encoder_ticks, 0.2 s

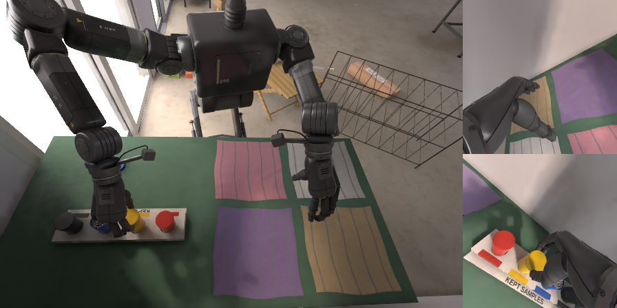R joints -16 126 5 110 82 -32 55, 500 -406 927, 0 0 -100, 99 -14 0, 41, tips 15 17 124, 24 73 125, 6 74 125, -11 42 56, -22 42 51. L joints 71 6 -35 93 22 -112 38, 576 59 986, -1 0 -100, -100 0 1, 96, tips 15 12 123, 21 -106 124, 4 -106 125, -13 -107 122, -28 -104 102. Torso joints 218. Base. Camera 739 -220 1529, -52 19 -83, 26 96 6
1861,3481,2103,3300,2986,1682,2675,41,15,17,124,24,73,125,6,74,125,-11,42,56,-22,42,51,2856,2118,1653,3110,2296,771,2485,96,15,12,123,21,-106,124,4,-106,125,-13,-107,122,-28,-104,102,218,0,0,2048

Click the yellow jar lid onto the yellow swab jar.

1856,3480,2104,3299,2979,1685,2681,26,18,57,111,22,52,119,5,54,118,-11,42,56,-22,42,51,2856,2118,1653,3110,2296,771,2485,96,15,12,123,21,-106,124,4,-106,125,-13,-107,122,-28,-104,102,218,0,0,2048
